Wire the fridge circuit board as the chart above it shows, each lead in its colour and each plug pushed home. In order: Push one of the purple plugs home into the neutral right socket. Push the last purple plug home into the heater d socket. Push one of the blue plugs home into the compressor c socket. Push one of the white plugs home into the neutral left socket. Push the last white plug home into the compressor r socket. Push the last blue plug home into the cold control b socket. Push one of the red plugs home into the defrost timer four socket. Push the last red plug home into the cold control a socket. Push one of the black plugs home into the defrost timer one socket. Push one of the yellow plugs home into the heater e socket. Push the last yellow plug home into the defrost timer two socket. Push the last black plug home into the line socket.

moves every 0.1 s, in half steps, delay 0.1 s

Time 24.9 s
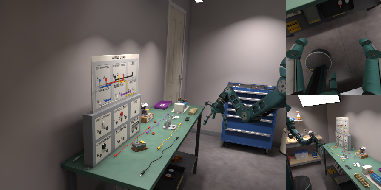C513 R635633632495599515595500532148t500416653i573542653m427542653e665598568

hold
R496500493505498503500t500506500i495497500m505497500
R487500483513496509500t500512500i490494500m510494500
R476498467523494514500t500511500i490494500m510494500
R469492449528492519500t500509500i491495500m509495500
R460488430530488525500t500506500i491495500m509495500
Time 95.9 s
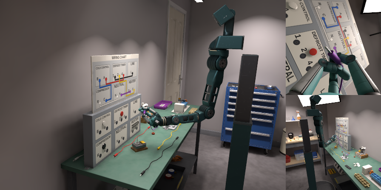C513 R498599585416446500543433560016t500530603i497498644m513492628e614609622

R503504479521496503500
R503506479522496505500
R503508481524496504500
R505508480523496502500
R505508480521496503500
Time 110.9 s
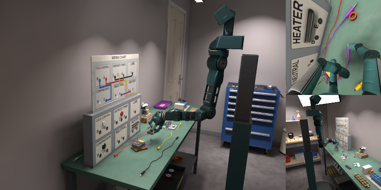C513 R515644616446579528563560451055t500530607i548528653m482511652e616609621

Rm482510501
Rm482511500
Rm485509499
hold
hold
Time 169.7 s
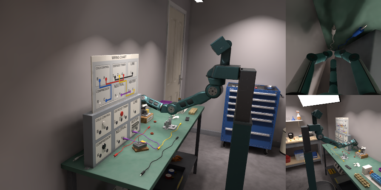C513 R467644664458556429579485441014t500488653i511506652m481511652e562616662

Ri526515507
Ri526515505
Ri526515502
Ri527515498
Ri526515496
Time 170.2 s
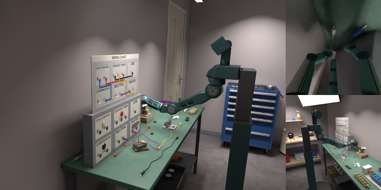C513 R467644664458556429579485441040t500488653i545526658m481511652e562616662

Ri521512495
hold
hold
R500510500
R500518500
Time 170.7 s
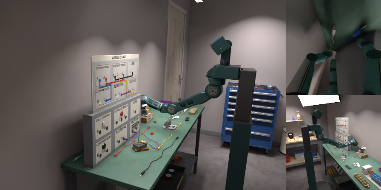C513 R467644664458556429579485441059t500488653i569540653m481511652e562616662

R500522500
R500520500i501501500
R500512500
hold
hold
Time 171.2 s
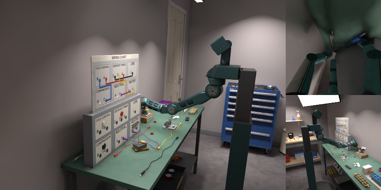C513 R467648664458556429579485441060t500488653i570540653m481511652e563617662

R499498502501504502500
R499498504503508505500
R499498504504510507500
R499496504502508508500
R499496504503508510500i499500500
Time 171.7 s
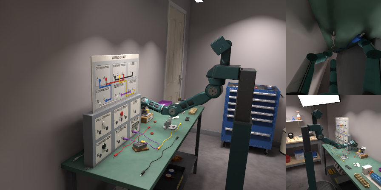C513 R466648665453556432577489437060t500488653i570540653m481511652e565620661

R499496504505510509500
R499496502505510511500
R497494503506508513500
R499492502506506513500
R499492502508504514500
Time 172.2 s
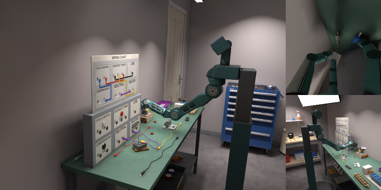C513 R465646666441553439572500430060t500488653i569540653m481511652e570628657

R499494502509502516500
R496494501508500514500
R498492501506500515500
R498486501506500515500
R502480499505500509500
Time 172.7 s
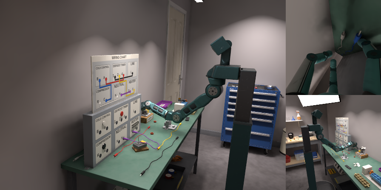C513 R465644667434549443570513430060t500488653i569540653m481511652e572631656

R503476497
R501484498501500502500
R500494500
hold
hold
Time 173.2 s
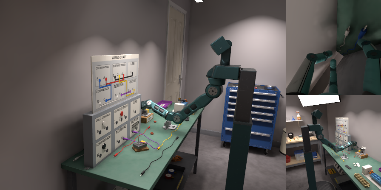C513 R465640667432547445569518430060t500488653i569540653m481511652e573632655

Ri489493501
Ri473485505
Ri474485504
Ri476486502
Ri477487499
Ri479488498
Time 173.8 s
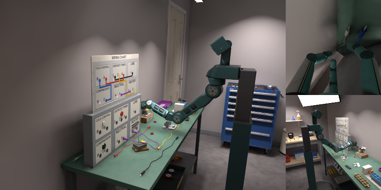C513 R465640667432547445569518430037t500488653i540523657m481511652e573632655

Ri481489498
Ri482490497
Ri486492497
hold
hold
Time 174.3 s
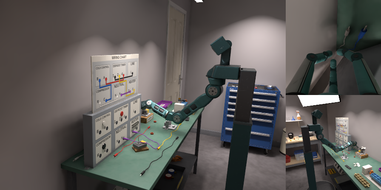C513 R465640667432547445569518430017t500488653i514508653m481511652e573632655

hold
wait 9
Rt500493500i506503500
hold
hold
Rt500497500
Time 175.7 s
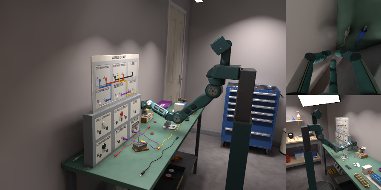C513 R465640667432547445569518430022t500482653i515509653m481511652e573632655

hold
hold
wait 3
R498510501502498491500
R494520500502496483500
R492524500503496479500
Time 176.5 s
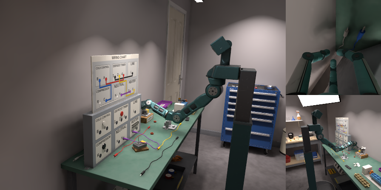C513 R465642667434551444571516431024t500480653i517510653m481511652e572631656

R494524502503496479500
R498522501503496479500
R500520500503498481500
R500518500503498481500
R502518501501496479500
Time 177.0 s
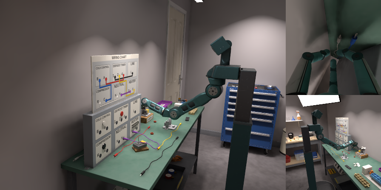C513 R464648667447563444575503433024t500480653i517510653m481511652e566624658

R504516501501496479500
R507514502503498481500
R508512500503498481500
R510510499503498479500
R511508501503498479500
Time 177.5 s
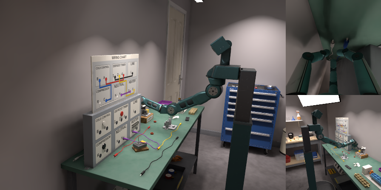C513 R466653667462573443576490436024t500480653i517510653m481511652e561617659

R513508501503498479500
R515508500503498479500
R515506500503498481500
R516508500503498481500
R516512500501498481500
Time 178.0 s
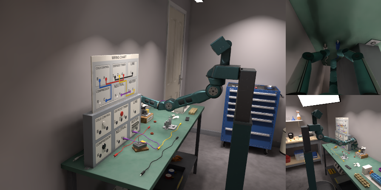C513 R471655667479580444573475437024t500480653i517510653m481511652e556607660

R510518499501500487500
R506526500500500494500
R502520501
hold
R500502500t500499500
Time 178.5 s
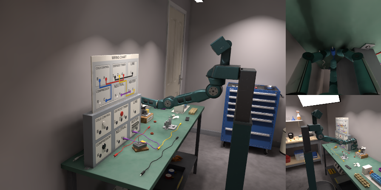C513 R473659667484582445572471437024t500481652i517510653m481511652e554604660

hold
Rt500505500
Rt500510500
Rt500513500
Rt500506500
Rt500498500i501501500
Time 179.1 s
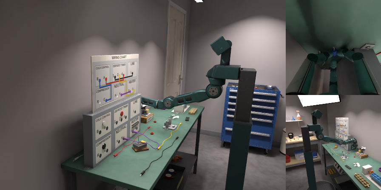C513 R473659667484582445572471437017t500491653i517510652m481511652e554604660

Rt500492499
Rt500489498
Rt500494499i502501500
Rt500500501
Rt500504501i502501501
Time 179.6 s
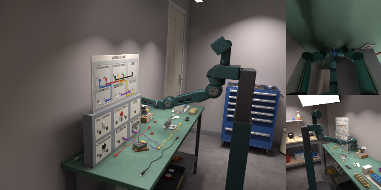C513 R473659667484582445572471437024t500482652i518510652m481511652e554604660

Rt500506501
Rt500506500i500500502
Rt500502500
R500502500t500499500i499500502
R500504500
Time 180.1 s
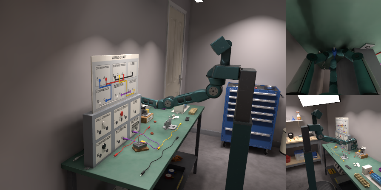C513 R473659667484582445572471437019t500488652i517510653m481511652e554604660

R500508500i500500501
Ri501501499
Ri504502498
R498506499i506503498
Rt500499500i507504499
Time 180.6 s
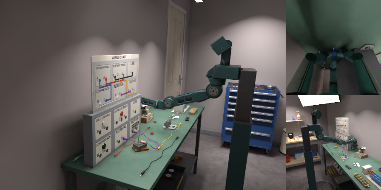C513 R473660667484582445572471437019t500487652i517510651m481511652e554604660

Rt500497501i502501501
Rt500496501i489494501
Rt500495502
Rt500495502
Rt500495503
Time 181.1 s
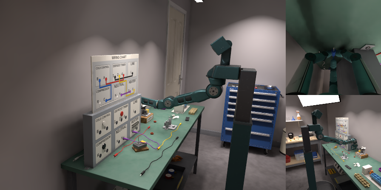C513 R473660667484582445572471437017t500485652i512507653m481511652e554604660

Ri495497498
Rt500498502
Rt500499501
Rt500500501
Rt500501500
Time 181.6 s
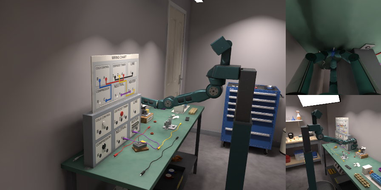C513 R473659667484582445572471437016t500485653i510506653m481511652e554604660

Rt500502499
Rt500502498
Rt500502497
Rt500503496
R505504509502506499500
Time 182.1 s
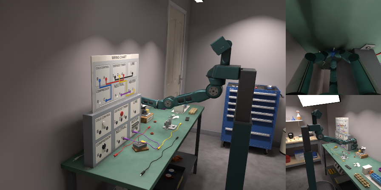C513 R473660667484582445572471437016t500485652i510506652m481511652e554604660

R510502520502514499500t500505498
R516500529505520497500t500505500
R519500534509524494500t500506501
R523500533514526492500t500506502
R525502533518528491500
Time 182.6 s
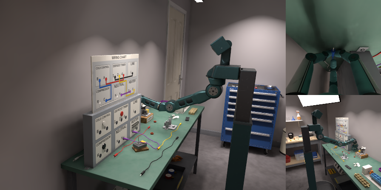C513 R476659674478585452560473425015t500486653i510506653m481511652e558612660

R531502531516530490500
R537502531510534491500t500499497
R543504530505534495500t500497495
R548504524503534497500t500493495
R548502518502532501500t500497493
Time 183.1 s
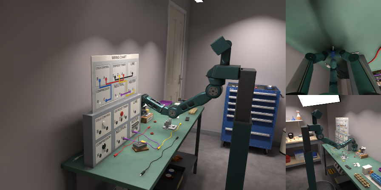C513 R487660683471591470530479407016t500483651i509505652m481511652e565624656

R544502511505530503500t500500496
R539502506510526506500t500506499i496498499
R533502501515520508500t500510504i494497499
R533502499518518512500t500513503i493496499
R537504498520520511500t500513502
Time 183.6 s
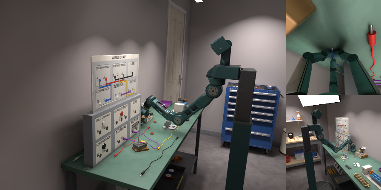C513 R497659685458590488509491401012t500488652i507504653m481511652e575636650

R542508503519524509500t500511502
R548510508517528508500t500506501
R556510514508528508500t500499500
R561512519499522511500t500491497
R558512524492508508500
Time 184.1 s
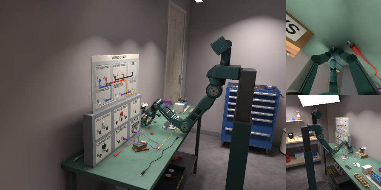C513 R509659688448585509486502401011t500490654i508504654m481511652e588646644

R552510525490492501500t500494496
R543508522486480495500t500498496
R536506519483478492500t500501496
R536502517485476491500t500505499
R540500518492472492500t500509501
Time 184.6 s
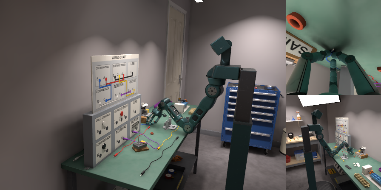C513 R520660693449586493498491400012t500482650i502501651m481511652e593648648

R543500520498470492500
R543502520503470489500
R544504519505470488500
R545506523504470493500
R542506526503472495500i495497497
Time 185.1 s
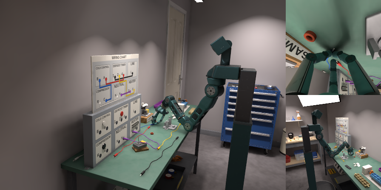C513 R532659697459589481524491403011t500486653i505503653m481511652e596647654

R538506525501474498500
R526506518500482500500
hold
hold
hold
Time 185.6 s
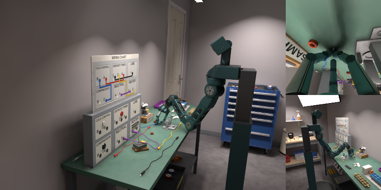C513 R538659701463590476539491408011t500486653i505503653m481511652e600646658

Rt500488499i512507500
Rt500483498i511506500
Rt500485496i511506500
Rt500491499i511507500
Rt500502501i512507501
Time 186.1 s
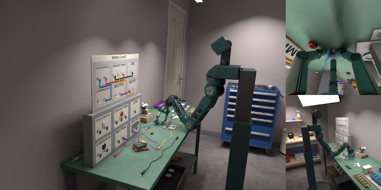C513 R538660701463590476538491408029t500470650i514508652m481511652e600646658

Rt500506503i514508502
Rt500507502i513507504
Ri509505505
Ri502501504
Ri496498503
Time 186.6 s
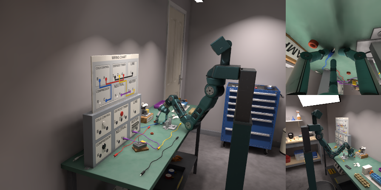C513 R538659701463590476539491408029t500477653i520512652m481511652e600646659

Ri493496502
Ri493496502
R498502501
R502486501i502501501
R508470506i508505499
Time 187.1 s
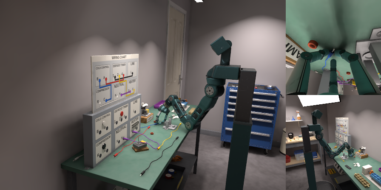C513 R539658701463590476539491408023t500477653i512507655m481511652e599646659

R518466512t500501500
R527470518i505503498
R527476518
R522484513
R512492507
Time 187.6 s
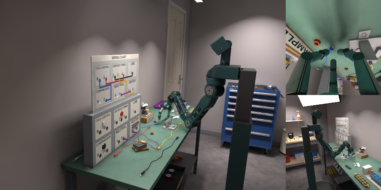C513 R544651705463590476539491408027t500478653i519511653m481511652e600644663

R503496503
hold
hold
R512502524504512501500
R526502551509528502500
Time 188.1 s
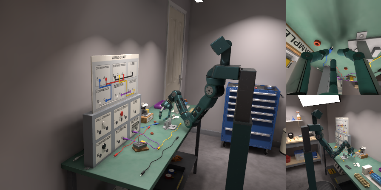C513 R546651707462590478536492407027t500478653i519511653m481511652e600644665

R542500574515540502500
R554496585518546504500
R563494589519548503500
R571492587521548503500
R577490581523546500500
